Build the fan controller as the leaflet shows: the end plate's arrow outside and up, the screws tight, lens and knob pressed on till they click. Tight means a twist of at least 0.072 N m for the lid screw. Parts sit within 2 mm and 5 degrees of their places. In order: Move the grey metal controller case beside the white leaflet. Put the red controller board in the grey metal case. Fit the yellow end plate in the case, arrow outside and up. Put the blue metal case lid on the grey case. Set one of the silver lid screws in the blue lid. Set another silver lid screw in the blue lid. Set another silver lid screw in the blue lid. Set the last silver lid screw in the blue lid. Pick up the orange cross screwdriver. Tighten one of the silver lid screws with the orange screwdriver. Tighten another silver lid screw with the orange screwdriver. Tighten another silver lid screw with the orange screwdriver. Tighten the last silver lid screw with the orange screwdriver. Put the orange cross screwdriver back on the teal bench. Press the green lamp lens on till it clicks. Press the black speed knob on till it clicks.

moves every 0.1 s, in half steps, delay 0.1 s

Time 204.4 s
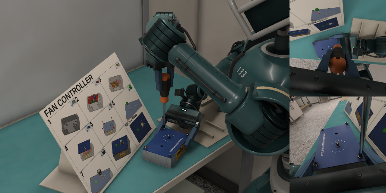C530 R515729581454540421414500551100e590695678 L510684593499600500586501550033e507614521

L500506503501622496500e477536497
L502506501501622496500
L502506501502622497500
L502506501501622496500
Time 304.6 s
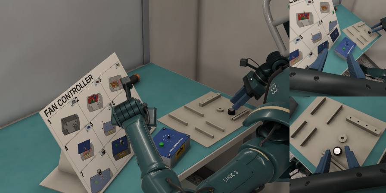C530 R574726633436577503505500600036e680660634 L490676535505557582600500494050e514660422

R494520501
R500514500500502500500
hold
hold
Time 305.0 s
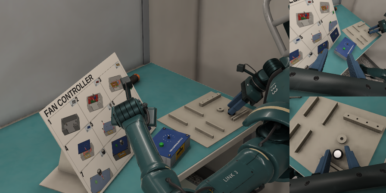C530 R572730633436577508513500599036e676661637 L490676535505557582600500494050e514660422

hold
R500500500500500500464
hold
hold
hold
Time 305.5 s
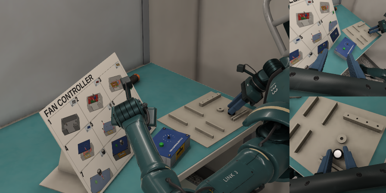C530 R572730632436577508513500599025e676661637 L490676535505557582600500494050e514660422

hold
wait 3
R500482500
R500460500
R500444500
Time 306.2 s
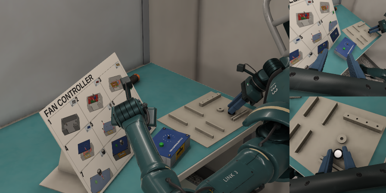C530 R572728633436577509514500599025e676661636 L490676535505557582600500494050e514660422

R497438498
R482448483500498500500
R463464466500496500500
R442478448500494500500
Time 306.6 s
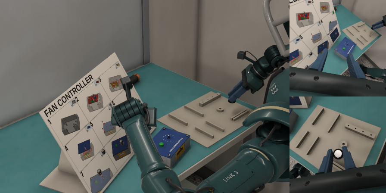C530 R570716631436577508513500599025e678660635 L490676535505557582600500494050e514660422

R426488433500492500500e395500557
R416494425499492502500e374494555
R415494424500492503500
R417492424499492502500
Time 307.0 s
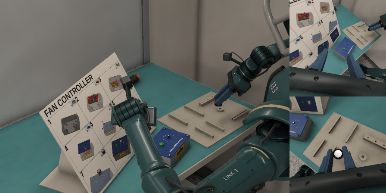C530 R554713617436577504508501600025e656660646 L490676535505557582600500494050e514659422

R419490422499490502500
R421490422499488502500
R429492428500486500500e387494491
R443494439500488500500e409490486
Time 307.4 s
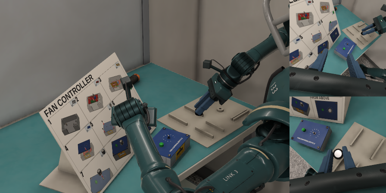C530 R536711600435576499500501600025e627661650 L490676535505557582600500494050e514659422

R456496449500492500500
R454498448
R450504444502498501500
R462516457502498501500
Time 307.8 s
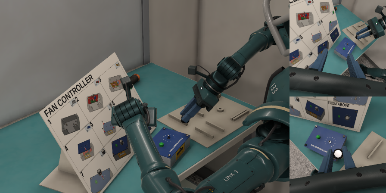C530 R524710588436577495494501600025e607660646 L490676535505557582600500494050e514659422

R482522481
R495516493
hold
hold
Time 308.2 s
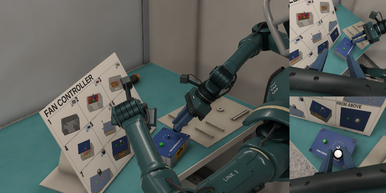C530 R518714582436576496493500600025e599663643 L490676535505557582600500494050e514659422

hold
R487500500
R471502498e481492492
R467506497 Le500498500
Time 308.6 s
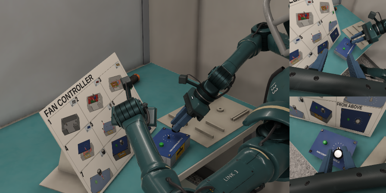C530 R516714582436576495493500600025e598663642 L490676535505557582600500494050e514659422

R473510499
R486512499
R497516500
R500508500
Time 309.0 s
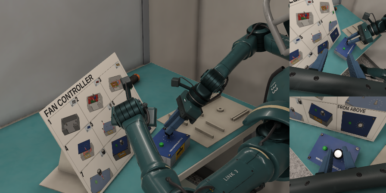C530 R512716582436576496493500600025e594663640 L490676535505557582600500494050e514659422

R500502500
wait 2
R500506500
R500514500
R498516499
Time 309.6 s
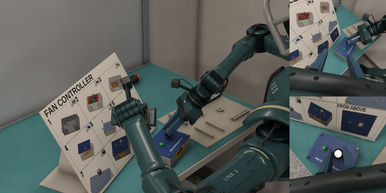C530 R512717582436576496493500600025e594664640 L490676535505557582600500494050e514659422

R498514499
R500508500
R500502500
hold
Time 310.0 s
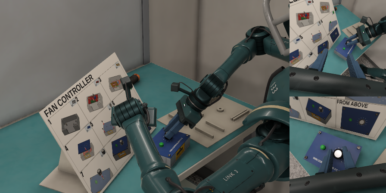C530 R511720582436576496493500600025e594666640 L490676535505557582600500494050e514659422

hold
R500502500498500499515
R500502500498500499509
hold
hold
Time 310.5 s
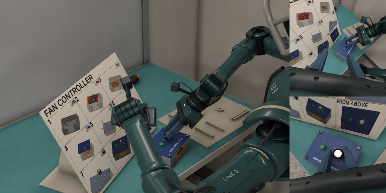C530 R511720582436577495493500600033e594666640 L490676535505557582600500494050e514659422

hold
hold
R500490500
R500482500
R500480500
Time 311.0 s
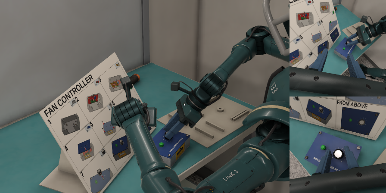C530 R511719581436577495493500600034e594666640 L490676535505557582600500494050e514659422

R501482498
hold
hold
R499500502
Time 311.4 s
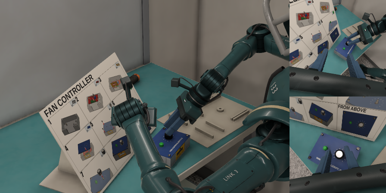C530 R512716581436577495493500600034e594664640 L490676535505557582600500494050e514659422

hold
R500500500500500500466
hold
hold
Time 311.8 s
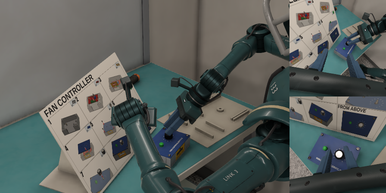C530 R512716581436577495493500600027e594664640 L490676535505557582600500494050e514659422

hold
hold
hold
hold
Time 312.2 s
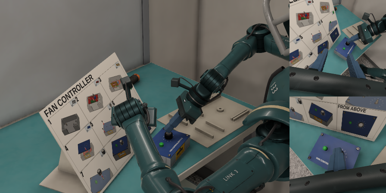C530 R512716581436577495493500600000e594664640 L490676535505557582600500494050e514659422

R499504502
R499510502
R499512502
R498512499
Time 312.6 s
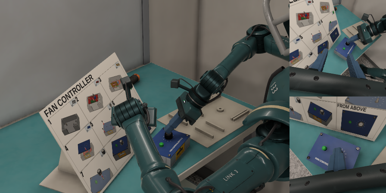C530 R511717582436577495493500600000e594664640 L490676535505557582600500494050e514659422

hold
hold
R500492500
R504472501501500498540
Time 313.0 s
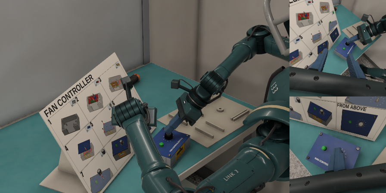C530 R511718582436577495493500600000e594665640 L490676535505557582600500494050e514659422

R519454502502500501540
R537448504500500500540
R556440506500500500540e541458520
R566436507500500500540
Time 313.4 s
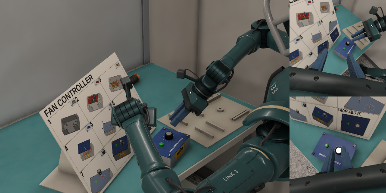C530 R517707582436577495493500600022e597660642 L490676535505557582600500494050e514659422

R557450505501500498534
R540470504
R522488502
hold
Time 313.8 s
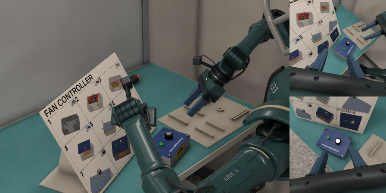C530 R528698583436577496493500600058e606653645 L490676535505557582600500494050e514659422

R500500500
hold
hold
hold
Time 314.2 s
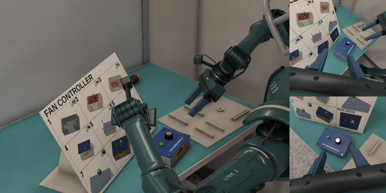C530 R529698583436577496493500600060e607653646 L490676535505557582600500494050e514659422

hold
hold
hold
hold
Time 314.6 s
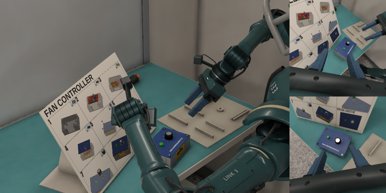C530 R529698583436577496493500600060e607653646 L490676535505557582600500494050e514659422

done
